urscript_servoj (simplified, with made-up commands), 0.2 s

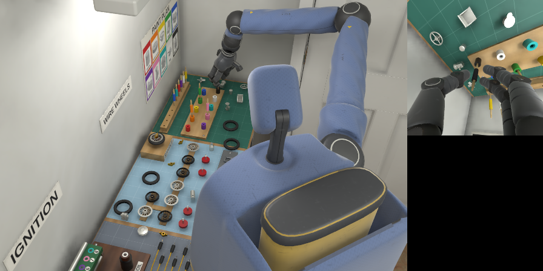R joints 117 44 -124 95 -61 2 32, 915 -361 85, 34 -1 -94, -29 95 -12, 23, tips 0 -22 177, 15 26 178, -15 21 179. Torso joints 559. Base. Camera -551 519 1249, 66 -36 -66, -47 -88 1
servoj([2.0403, 0.7719, -2.1596, 1.6593, -1.0721, 0.0285, 0.5521])
rq_move(216)
set_thumb([0.000, -0.022, 0.177])
set_index([0.015, 0.026, 0.178])
set_middle([-0.015, 0.021, 0.179])
set_torso([0.559])
set_base([0.000, 0.000, 0.0000])

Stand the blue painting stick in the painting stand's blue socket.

servoj([2.0796, 0.7645, -2.1562, 1.6559, -1.0997, 0.0607, 0.5548])
rq_move(217)
set_thumb([0.000, -0.023, 0.177])
set_index([0.015, 0.022, 0.178])
set_middle([-0.015, 0.022, 0.179])
set_base([0.000, 0.000, -0.0001])
